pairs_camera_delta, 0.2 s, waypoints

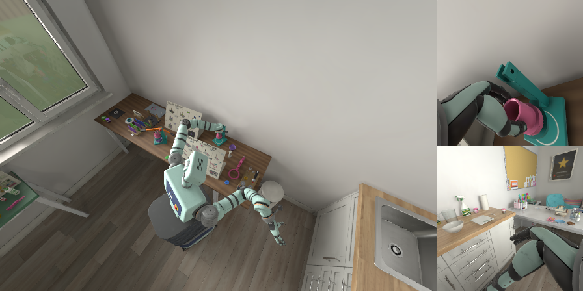R 352 479 879, 73 48 48, -17 81 -56, 81, tips 13 -10 103, 18 89 104, 3 90 105. L 6 -127 1597, -2 57 82, 4 82 -57, 38, tips 14 -12 104, 18 -63 105, 3 -63 105. Base. Camera 1370, 2 -58 -82

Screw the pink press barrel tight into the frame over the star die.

R: position x=+0 y=+0 z=+0 thumb thumb_x=+0 thumb_y=+0 thumb_z=+0 | L: position x=-1 y=+0 z=+0 rotation rx=-0.2 ry=-2.6 rz=-4.0 thumb thumb_x=+1 thumb_y=+1 thumb_z=+0 index index_x=+0 index_y=-1 index_z=+0 middle middle_x=+0 middle_y=-1 middle_z=+0
